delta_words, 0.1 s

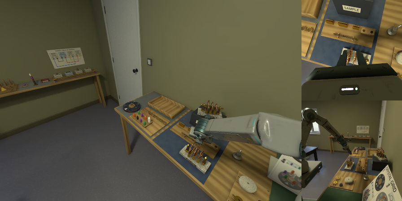R 283 548 457, 25 84 48, 88 1 -47, 29. Base. Camera 728, 0 53 85, 100 0 0

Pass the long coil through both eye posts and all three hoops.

R right 17 down 6 away 9 tipnear 1 ccw 10 B500500500
